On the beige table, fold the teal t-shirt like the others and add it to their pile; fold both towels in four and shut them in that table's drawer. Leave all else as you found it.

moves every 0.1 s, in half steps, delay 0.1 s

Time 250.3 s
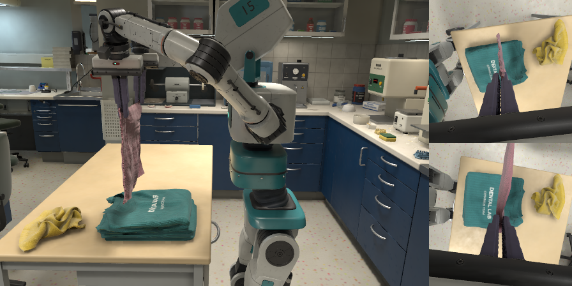C515 R433551566500597476400500499007e475513638 L434551505500598521400500498003e497508456

E591521
E597523
E582520
E552512
hold
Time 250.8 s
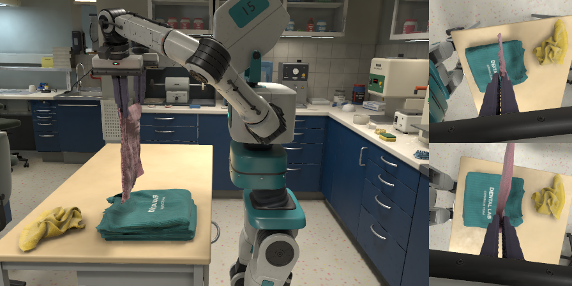C515 R433551566500597476400500499007e475513638 L434551505500598521400500498003e497508456

hold
hold
hold
hold
hold
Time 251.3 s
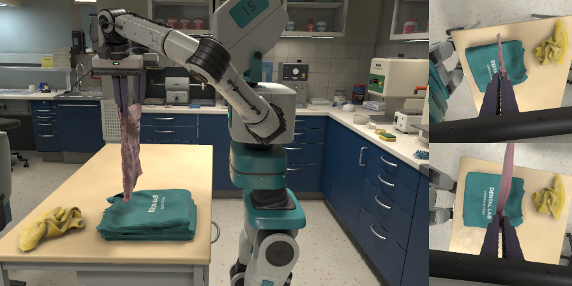C515 R433551566500597476400500499007e475513638 L434551505500598521400500498003e497508456

B499500500
B491500500
B478500500
B464500500
B453500500
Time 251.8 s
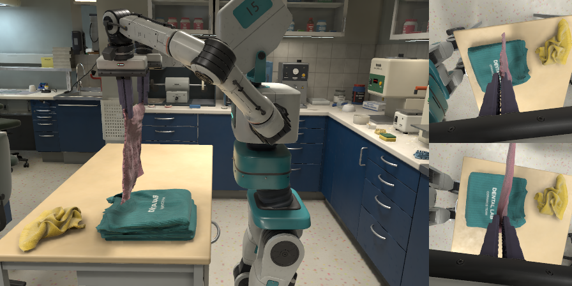C515 R439551566501597476400500499007e479513638 L440551505500598521400501498003e501508456

B445500499
B441500499
B441500499
B446500500
B454500500
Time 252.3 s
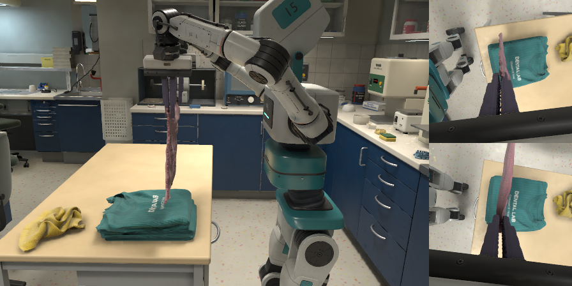C515 R471551567500597476400500499007e509513639 L472551506500598521400500498003e530508456

B465500500
L494502499500502500500 B479500500
B493500499
B500500496
L496504501 B502500490
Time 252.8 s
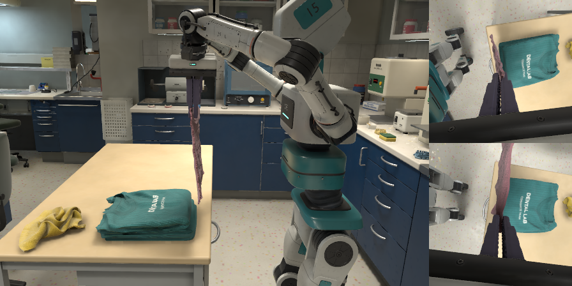C515 R484551567500597476400499499007e526513639 L485551506499598521400499499003e547508456

B501500482
B500500475
B499500469
R500500502 L498500502 B499500463
R500500502 B499500456
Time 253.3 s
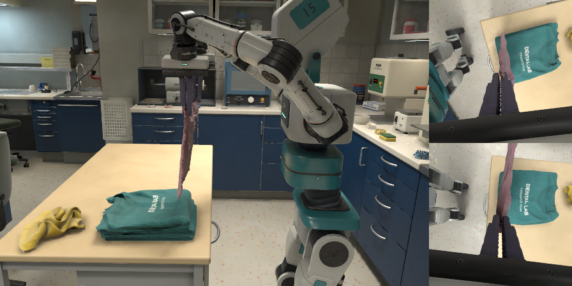C515 R484551578498597476400500508007e531513645 L480551517501598521400500508003e539508461

B500500450
B500500445
L500500502 B500500441
B500500436
B500500431
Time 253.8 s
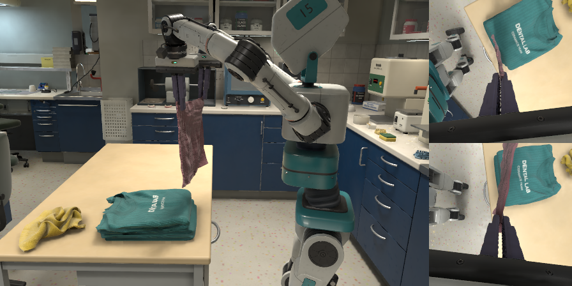C515 R491551605492597477405500531007e554513660 L472551546506598520405500531003e516508480

R500500502 B500500427
B500500425
B500500422
B500500420
B500500418
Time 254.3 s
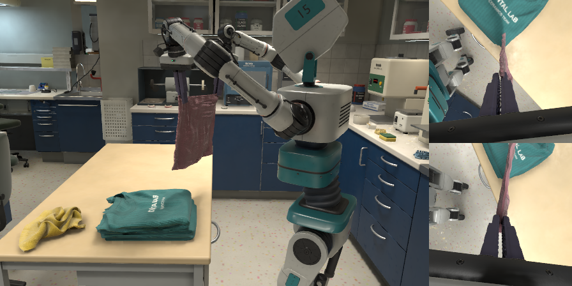C515 R506551632486597480416500555007e578513668 L473551581511598518416500555003e499508502

B500500418
B500500417
B500500417
B500500418
B500500420
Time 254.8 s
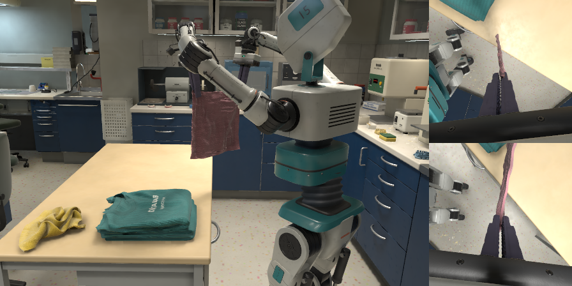C515 R533551658481597485438500578005e612513670 L485551620516598513438500578003e485508537

B500500423
B500500425
B500500428
B500500431
B500500436
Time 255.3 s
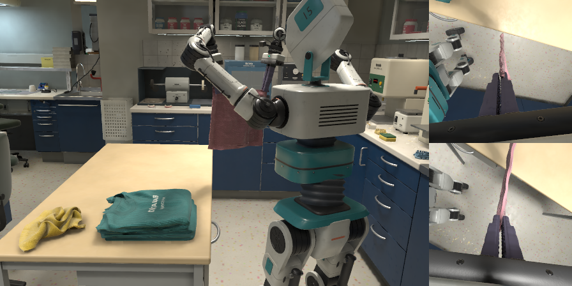C515 R564551674477597491463500593005e644513662 L507551651519598508463500593003e483508572

B500500441
B500500446
B500500451
B500500456
B500500462
